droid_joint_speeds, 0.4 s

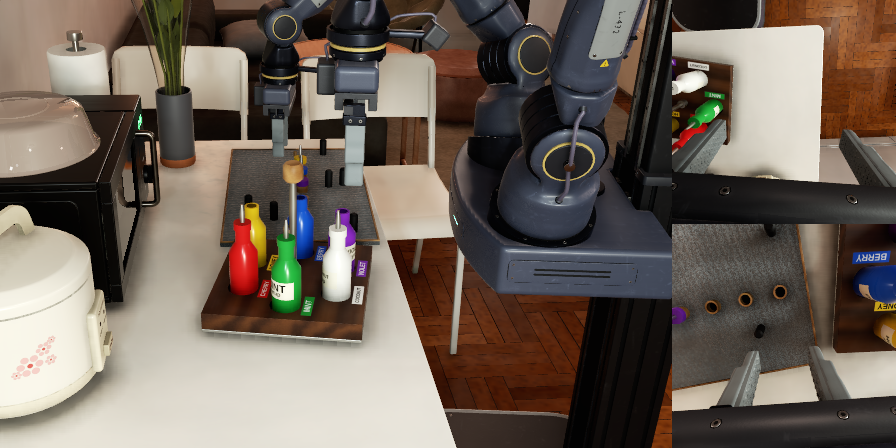R joints -23 40 -15 96 -13 49 21, 486 -131 924, 0 0 -100, 3 100 0, 46. L joints 0 -2 -16 99 -20 78 -12, 349 383 1110, 0 0 -100, 0 100 0, 110. Torso joints 529. Base. Camera 348 1308 1474, 2 -90 -44, -100 -3 2

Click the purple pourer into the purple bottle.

[0.52, -0.12, -0.04, 0.19, -0.06, -0.26, -0.53, 0.58, 0.00, 0.00, 0.00, 0.00, 0.00, 0.00, 0.00, 0.00, 0.000, 0.000, 0.000, 0.000]
